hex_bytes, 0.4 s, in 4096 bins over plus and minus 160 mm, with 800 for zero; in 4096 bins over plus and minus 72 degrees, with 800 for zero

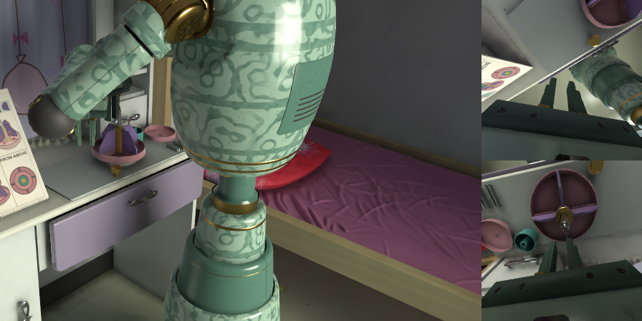R -333 621 1525, 0 100 0, -54 0 -84, 20. L -345 594 1272, 1 100 0, 99 -1 16, 22. Base. Camera 752, 5 43 90, 99 -11 0

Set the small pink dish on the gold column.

8F544F93B8027F95F2D1F800800800800800800CCD800800800
